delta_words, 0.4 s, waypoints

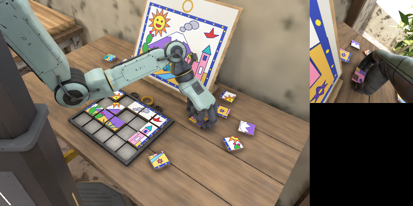R 161 656 630, 0 100 0, 69 0 -72, 49, tips 20 21 148, 31 89 150, 8 89 149, -13 48 78. Base. Camera 674, 0 68 73, 100 0 0

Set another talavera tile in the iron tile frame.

R up 22 near 1 tipaway 0 close 16t501513499i500493499m500494499r500500495 B500500500
